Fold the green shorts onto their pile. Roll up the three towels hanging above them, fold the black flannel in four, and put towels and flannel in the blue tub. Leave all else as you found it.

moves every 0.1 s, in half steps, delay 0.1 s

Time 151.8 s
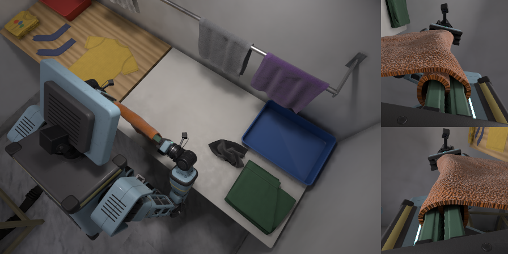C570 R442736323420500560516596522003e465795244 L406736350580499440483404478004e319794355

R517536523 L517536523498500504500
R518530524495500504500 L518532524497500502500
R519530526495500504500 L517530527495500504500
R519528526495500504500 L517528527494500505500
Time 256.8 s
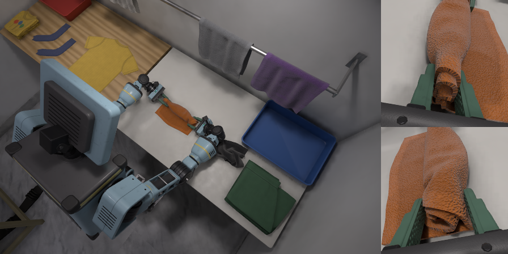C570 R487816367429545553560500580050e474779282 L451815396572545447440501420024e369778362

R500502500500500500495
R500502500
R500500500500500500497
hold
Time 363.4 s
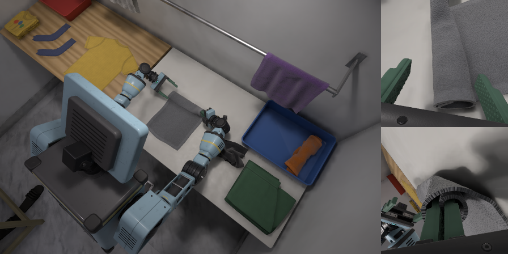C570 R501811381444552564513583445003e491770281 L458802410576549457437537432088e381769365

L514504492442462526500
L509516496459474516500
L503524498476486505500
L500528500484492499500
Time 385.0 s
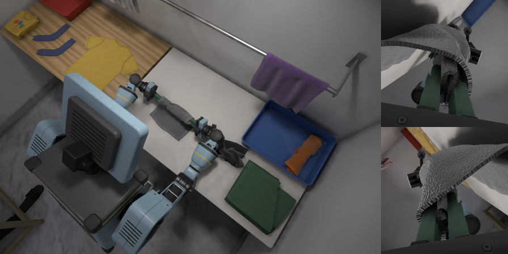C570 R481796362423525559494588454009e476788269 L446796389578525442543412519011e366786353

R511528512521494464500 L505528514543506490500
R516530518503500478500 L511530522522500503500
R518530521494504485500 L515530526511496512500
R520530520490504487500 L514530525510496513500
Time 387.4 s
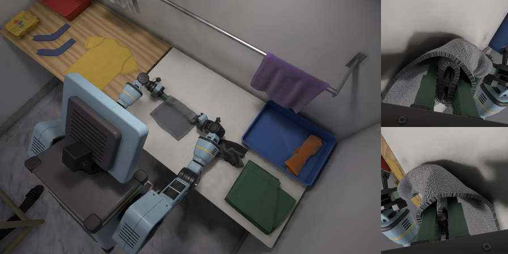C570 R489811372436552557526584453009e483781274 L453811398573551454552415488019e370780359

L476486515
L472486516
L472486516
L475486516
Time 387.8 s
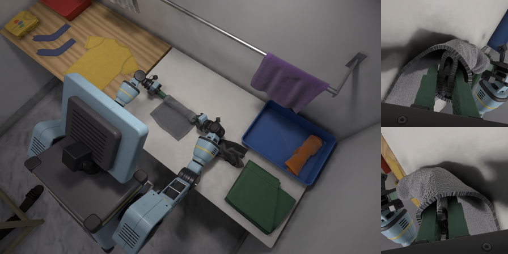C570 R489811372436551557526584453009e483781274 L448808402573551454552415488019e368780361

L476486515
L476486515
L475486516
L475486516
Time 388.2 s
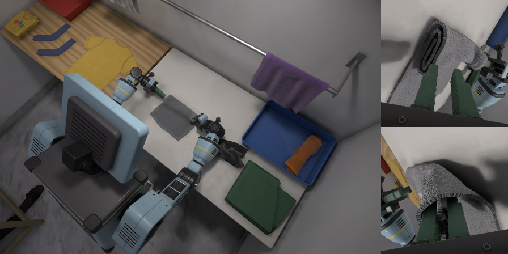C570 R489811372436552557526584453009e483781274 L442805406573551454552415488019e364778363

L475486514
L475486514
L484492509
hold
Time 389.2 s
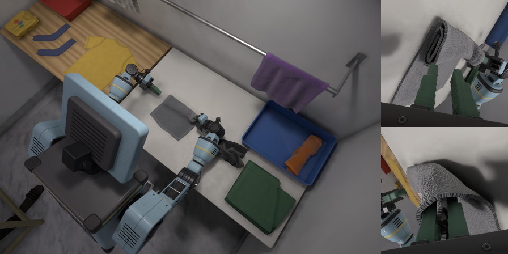C570 R489811372436552557526584453009e483781274 L437802408573551455552415489023e362777365

L504498499452464536500
L504498499450462537504
L504498499450460537500
L503498498450460537504
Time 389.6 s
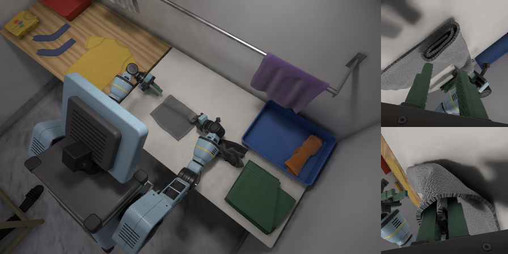C570 R489811372436552557526584453009e483781274 L438802408571555456570437534031e363777365

L502498499450460537500
L502498499450462537505
L504498499449462536500
L504496499449460536505
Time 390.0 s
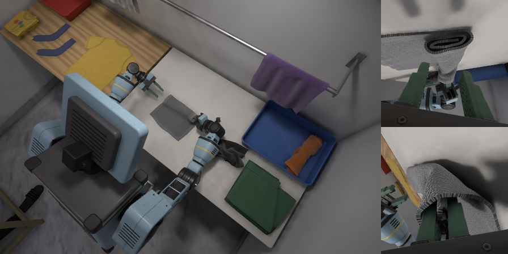C570 R489811372436552557526584453009e483781274 L439801408568558455568471567040e365777365

L505498496448458537500
L508500494443454538505
L511500494442452539500
L511500494443452538505
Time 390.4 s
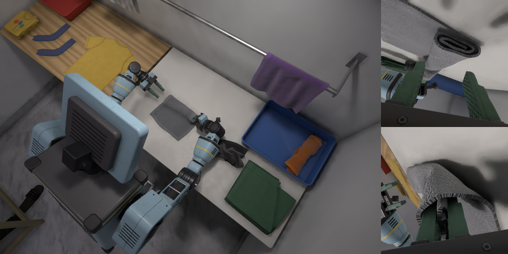C570 R489811372436552557526584453009e483781274 L440801407567558453545519587050e368776365

L511500494443452538500e522504489
L508500494443452538505
L511498494443452538500
L511500494443450538505
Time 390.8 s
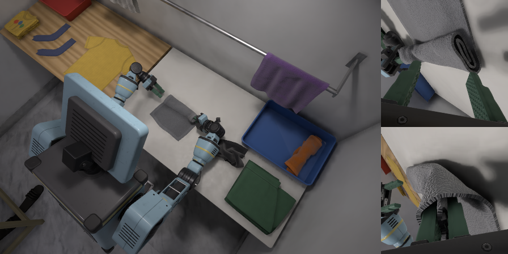C570 R489811372436552557526584453009e483782274 L442801406567557452496566575060e373777362

L511500494442450539500
L511502494440452537507
L514502492442454536500
L514504489442458536507
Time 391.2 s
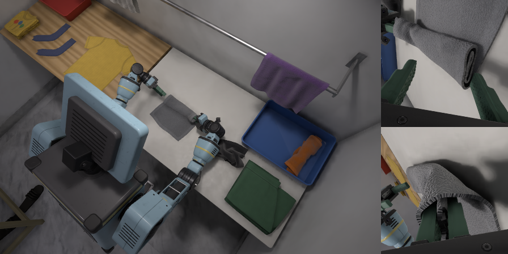C570 R489811372436552557526584453009e483782274 L444801405568556452459583538072e375777361

L517502490442460533500
L517502490442460533508
L516504488442460533500
L517504490442460533507
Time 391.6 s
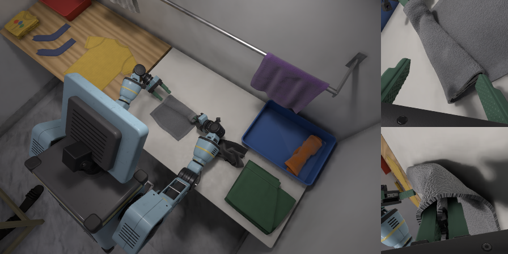C570 R489811372436552557526584453009e483782274 L448802403569553450434573486087e380776359

L517504490442458536500
L517504490442458536508
L517504490442460533500
L516506491444462532500
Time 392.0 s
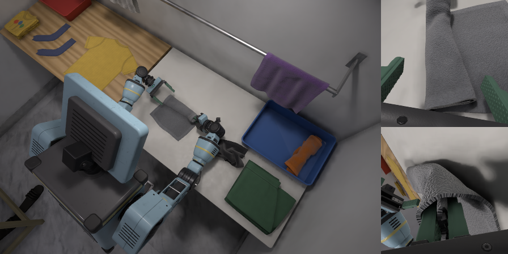C570 R489811372436552557526584453009e483782274 L451802400571549449430539440102e384776357

L511514494460472523500
L505522496477486510500
L500528500484492502500
L498528501486494501500
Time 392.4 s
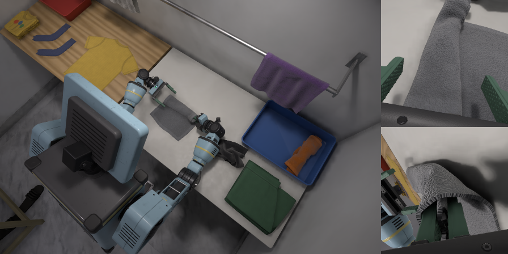C570 R489811372436552557526584453009e483782274 L454805399573545449440506420102e386777355

L498526501
L500524500
L500522500
L500522500500500500500
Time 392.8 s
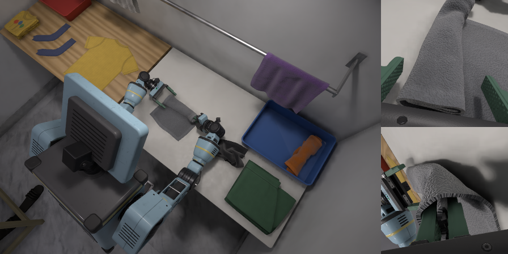C570 R489811372436552557526584453009e483782274 L454811399574542448443500418102e385776357

L500522500
L500522500
L499514498
hold
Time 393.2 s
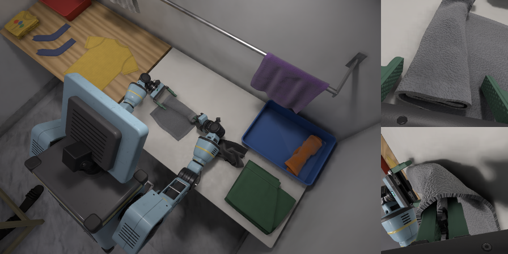C570 R489811372436552557526584453009e483782274 L454816399574542448443500418102e384775358

L500502500
hold
hold
L500500500500500500495
hold
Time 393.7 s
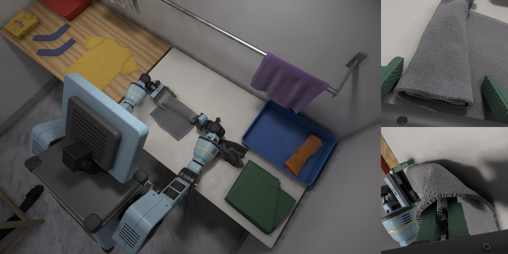C570 R489811372436552557526584453009e483782274 L454816399574542448443500418102e384775358

L500500500500500500495
hold
L500500500500500500495
hold
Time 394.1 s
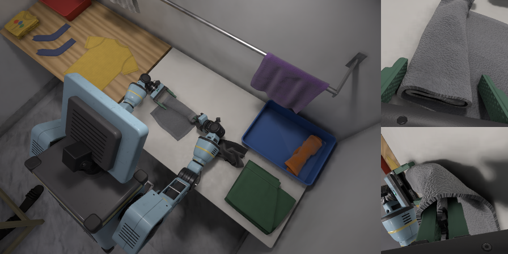C570 R489811372436552557526584453009e483782274 L454816399574542448443499418093e384775358

L500502500502500499497
hold
hold
L500500500500500500495
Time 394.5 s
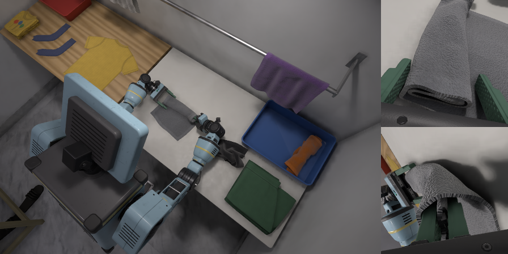C570 R489811372436552557526584453009e483782274 L454816399574542448443500418085e384775358

hold
L500502500500500500495
hold
L500500500501500502495
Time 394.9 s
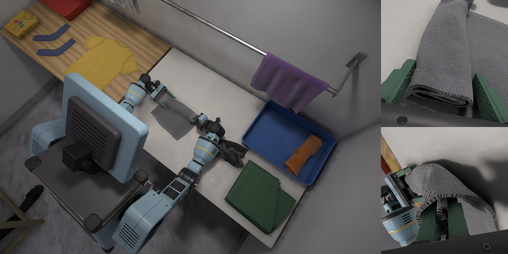C570 R489811372436552557526584453009e483782274 L454816399574542448443500418075e384775358

hold
hold
hold
L500500500500500500495
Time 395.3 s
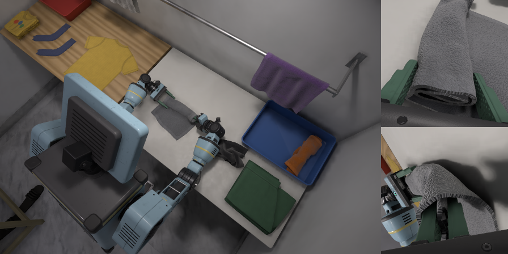C570 R489811372436552557526584453009e483782274 L454816399574542448443500418070e384775358

hold
L500502500500500500495
hold
L500500500500498500495
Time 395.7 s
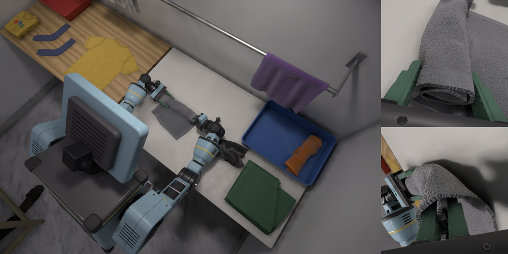C570 R489811372436552557526584453009e483782274 L454816399574542448443500418060e384775358

hold
hold
hold
L500502500502502499495
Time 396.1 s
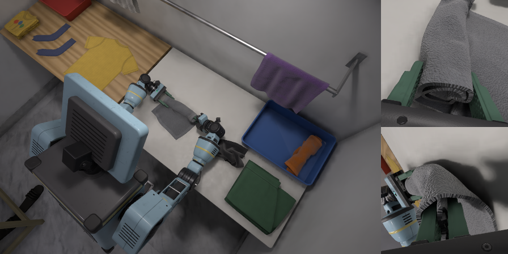C570 R489811372436552557526584453009e483782274 L454816399575542448443500418055e384776358

hold
L500500500500500500495
hold
L500502500500500500495
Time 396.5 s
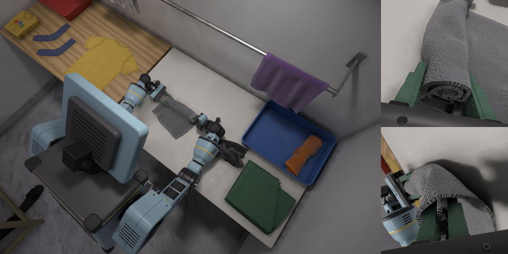C570 R489811372436552557526584453009e483782274 L454816399574542448443500418046e384775358

hold
L498500501500500500497
hold
L500502500
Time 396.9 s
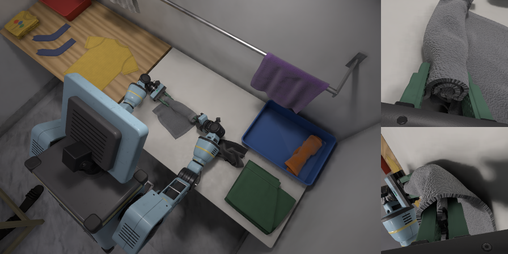C570 R489811372436552557526584453009e483782274 L453816399574542448443500418038e384775358

hold
L500502500501500502495
hold
L499502498500500500495
hold
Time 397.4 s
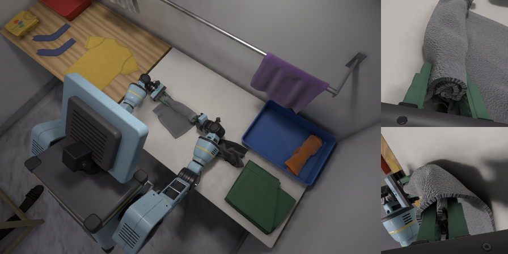C570 R489811372436552557526584453009e483782274 L453816399574542448443500418034e384775358

L500502500500500500495
hold
hold
hold
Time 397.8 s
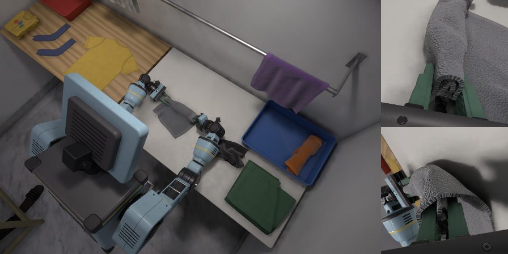C570 R489811372436552557526584453009e483782274 L453816398574542448443500418026e384775358

L500502500500500500495
hold
L500502500501498502495
hold
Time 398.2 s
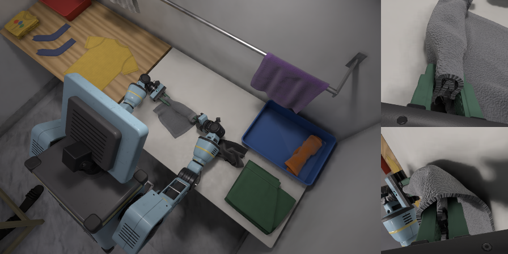C570 R489811372436552557526584453009e483782274 L453816398574542448443500418021e384775358

L500502500500500500495
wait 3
L500502500500500500495
hold
hold
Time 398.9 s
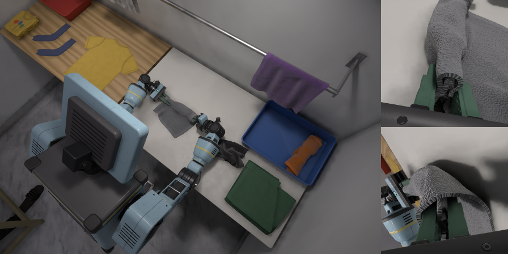C570 R489811372436552557526584453009e483782274 L453816398575542448443500418019e384776357

R498500501500500500490
R497500502500500500510
R497500502500500500510
hold
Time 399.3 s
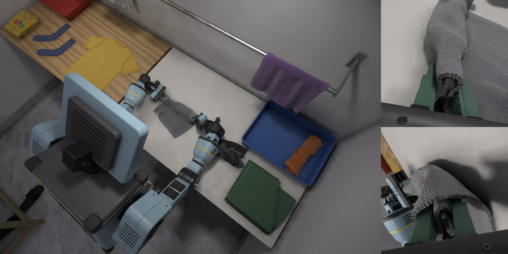C570 R488811372436551557526585453019e483782274 L453816398575542448443500418019e384776357

R498500501
hold
hold
R503500500
R510496493
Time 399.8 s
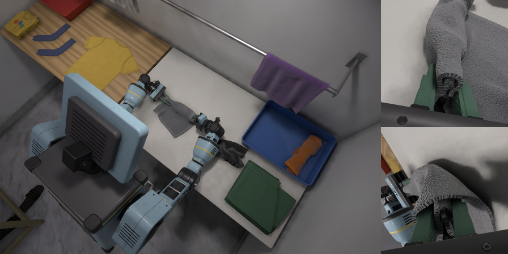C570 R488811372436551557526584453018e483782275 L453816398575542448443500418019e384776357

R519490486
R523486480
R523486480
R523488480
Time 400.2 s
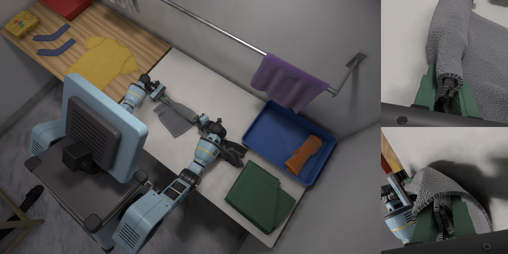C570 R492808369436551557526585453018e485782272 L453816398575542448443500418019e384776357

R523488480
R523486480
R524486482
R521488482
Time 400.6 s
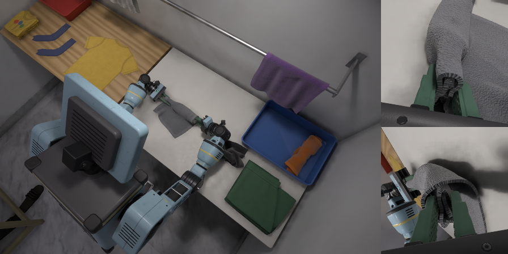C570 R496806365436551558526584453018e487782270 L453816398575542448443500418019e384776357

R521488482
R523488480
R521488482
R513492490
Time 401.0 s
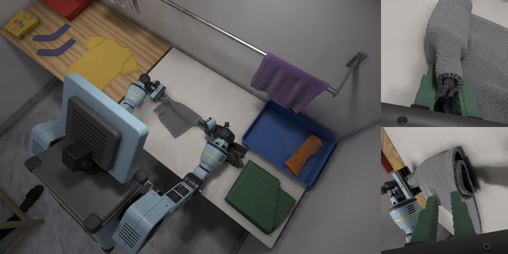C570 R501803361436551557526584453018e489782267 L453816398575542448443500418019e384776357

hold
hold
hold
R498500501478514514504e492500509
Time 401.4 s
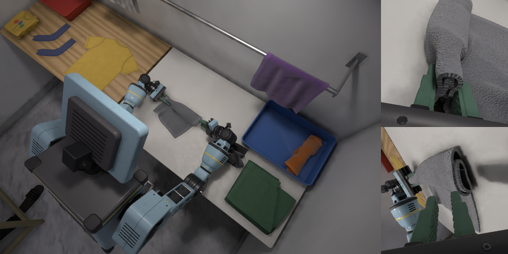C570 R502802360436551557526585453018e490782267 L453816398575542448443500418019e384776357

R498498501457530530509
R498498504449536536500
R500498503449538536504
R498498501448538534500
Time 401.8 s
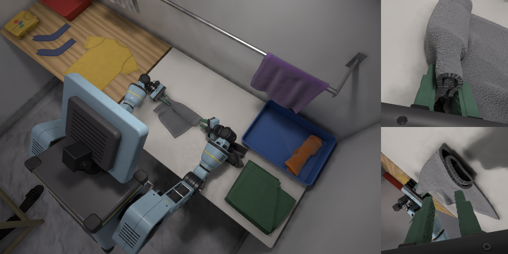C570 R502802360437554555497569428031e489782269 L453816398575542448443500418019e384776357

R497498502448536534504
R497496502448536537500
R497498502448536537505
R496498501449536536500
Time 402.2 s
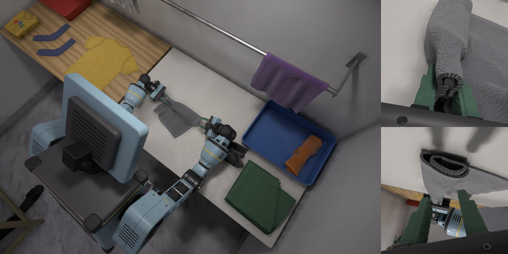C570 R501801360436558551456527414040e488780273 L453816398575542448443500418019e384776357

R497498502449538536505
R495498504448542537500
R492500506444546539505e480496517
R489500506444548542500
